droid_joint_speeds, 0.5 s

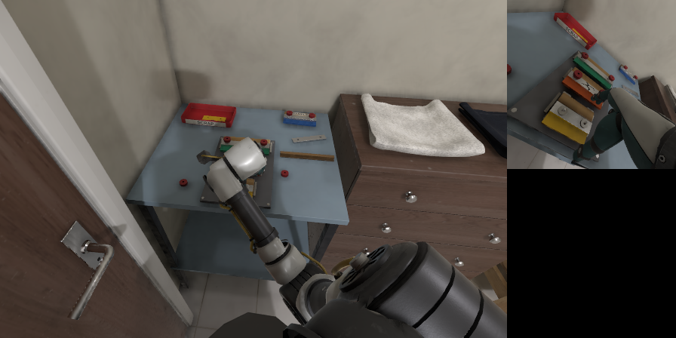R joints 13 12 114 -14 -99 40, 449 -351 65, 0 0 -100, 70 -71 0, 96, tips 15 -12 123, 24 106 124, 6 106 125, -10 41 66, -21 40 59. Torso joints 358. Base. Head -39 44. Camera 69 -56 611, 53 -45 -72, -63 -77 2

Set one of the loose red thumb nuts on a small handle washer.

[0.23, -0.20, -0.15, -0.04, 0.06, -0.34, 0.29, -0.001, 0.041, 0.004, -0.001, -0.035, 0.003, 0.000, -0.034, 0.000, 0.000, 0.000, 0.000, 0.000, 0.000, 0.000, 0.000, 0.000, 0.000, 0.000, 0.00, 0.00]
